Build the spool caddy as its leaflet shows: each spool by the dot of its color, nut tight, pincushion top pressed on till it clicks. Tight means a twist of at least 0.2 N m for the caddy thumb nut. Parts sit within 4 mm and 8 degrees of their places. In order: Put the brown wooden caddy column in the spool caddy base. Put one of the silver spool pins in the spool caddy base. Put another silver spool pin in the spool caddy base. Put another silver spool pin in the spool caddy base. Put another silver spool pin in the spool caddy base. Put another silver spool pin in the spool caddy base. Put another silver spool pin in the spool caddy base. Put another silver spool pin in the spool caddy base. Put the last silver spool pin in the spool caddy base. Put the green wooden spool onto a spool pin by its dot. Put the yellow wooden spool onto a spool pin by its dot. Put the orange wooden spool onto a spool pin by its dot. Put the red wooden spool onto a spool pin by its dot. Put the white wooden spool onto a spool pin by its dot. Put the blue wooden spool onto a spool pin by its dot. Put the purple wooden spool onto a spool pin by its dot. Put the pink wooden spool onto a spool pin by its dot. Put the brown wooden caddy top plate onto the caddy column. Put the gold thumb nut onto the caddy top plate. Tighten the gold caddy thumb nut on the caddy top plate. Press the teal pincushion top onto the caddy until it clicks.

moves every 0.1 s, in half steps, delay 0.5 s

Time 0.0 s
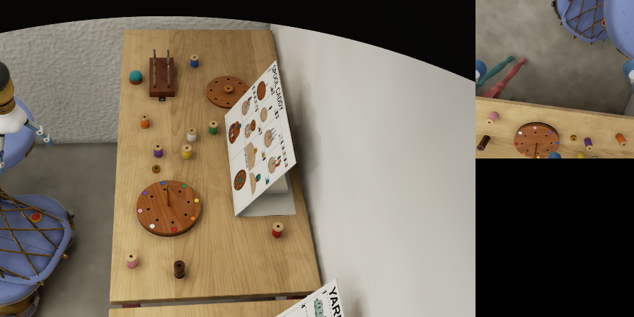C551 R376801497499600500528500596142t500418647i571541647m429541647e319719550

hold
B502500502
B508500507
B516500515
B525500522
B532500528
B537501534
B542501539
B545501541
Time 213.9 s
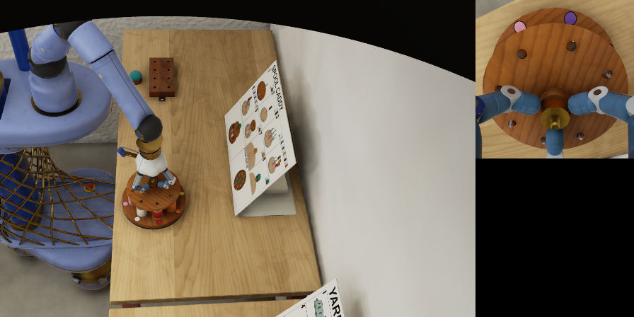C551 R462852507500600500572500569031t500476633i520511632m480512632e413736544

R500498500499392498500t500505500i496498500m504498500
R501500502499400498500t500505500i496498500m504497500e473512469
R500500500500436500500t500500499i499500500m500499500
R500500500500476500500t500501498i498498498m502499498
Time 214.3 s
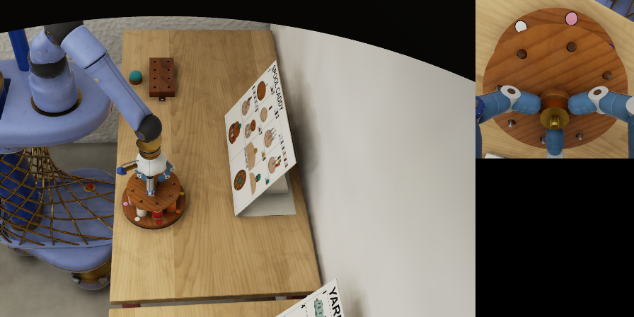C551 R462852507500600500491500600031t500476633i520511632m480512632e409737540

Rt500503497i495496496m506498496
Rt500503498i496497497m505498497
R500498500500508500500t500504499i495497497
R500498500500546500500
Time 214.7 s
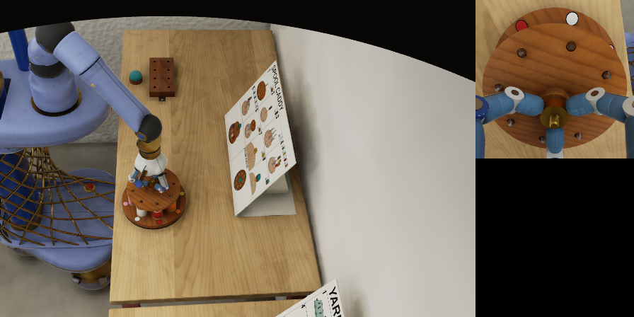C551 R462851507501600501429500571025t500479633i518510632m482511633e404739534

R500498500500586500500t500503499m504498498
R500500500500606500500i494497497
R500500500503608501500t500504498m505497497
R498498501503608501500i493497496m506496497
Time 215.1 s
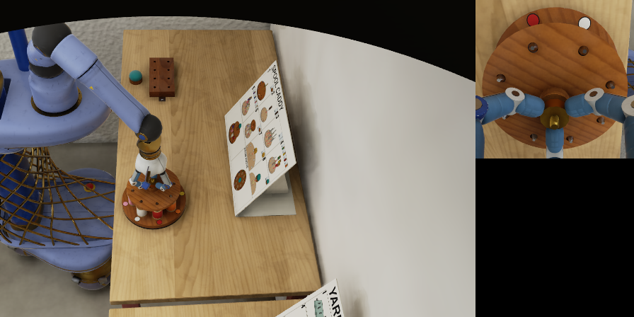C551 R462852507501600501417500556023t500480631i517510632m484509631e403740533

R500500500501608502500t500505498i492496496
R500500500501608502500
R500498500500610500500i493496496
R500500500500608500500
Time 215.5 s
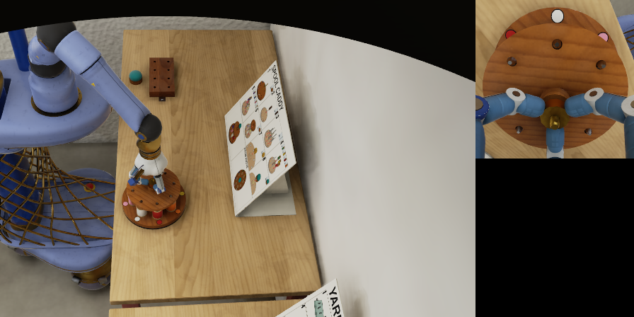C551 R462852507501600500456500590022t500481632i517509632m484510631e406738537

R498500501503610501500
R500500500503608501500
R500500500503606501500
R500500500500606500500
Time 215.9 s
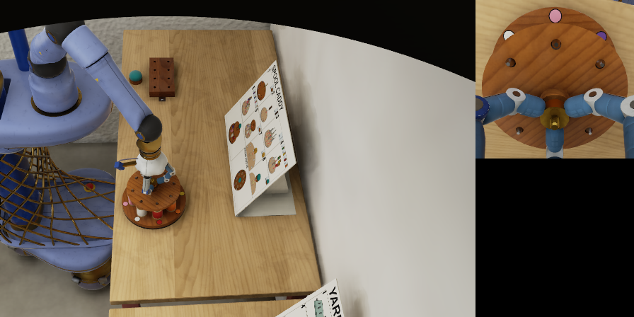C551 R462852507501600501534499594021t500481632i516509632m484509632e410737542

R500500500500610500500
R500500500502608499500
R500500500503608501500
R500500500503608501500
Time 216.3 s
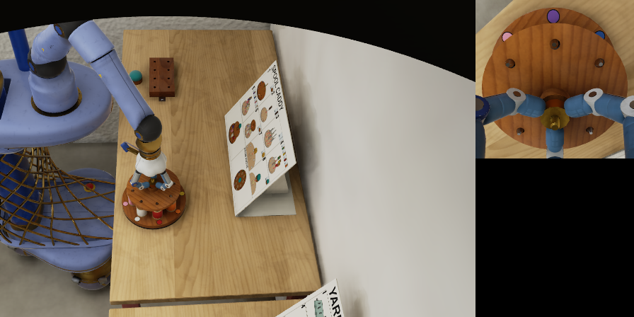C551 R462852507501600501591499541021t500481632i516510632m484510632e414736546

R500500500500608500500e514502515
R499500498500608500500
R500500500500610500500
R500500500500608500500
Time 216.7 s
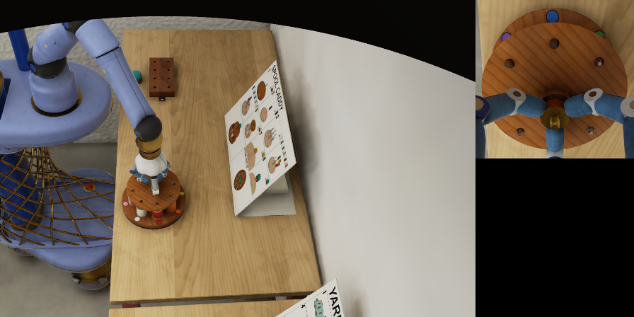C551 R462852507501600500593499464021t500481632i516509632m484510632e418736551

R500500500502608499500
R499500498502608499500
R499500498500608500500
R500500500501610502500
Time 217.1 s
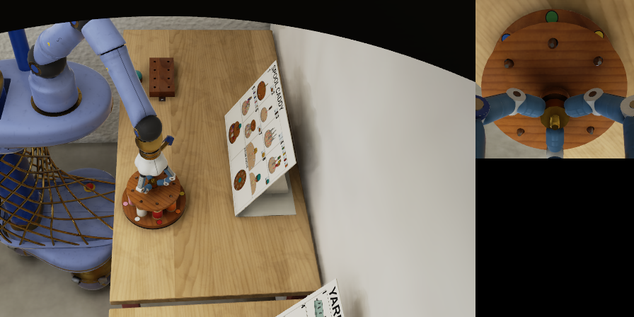C551 R462852507501600500548500412021t500481632i516509632m484509632e422737554

R500500500502608499500
R499500498500608500500
R499500498500608500500
R499500498500608500500
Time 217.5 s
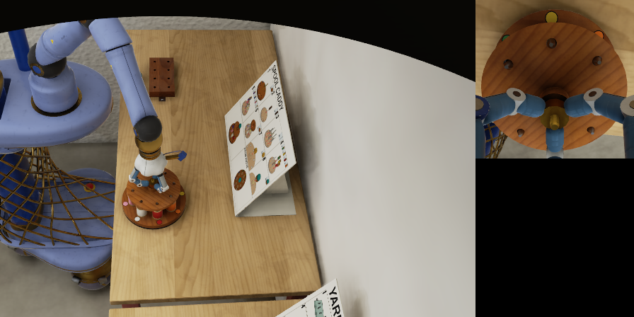C551 R462852507501600501471501404021t500481632i516509632m484509632e426738559

R499500498500608500500
R499500498503610501500
R499500498503610501500
R499500498500608500500
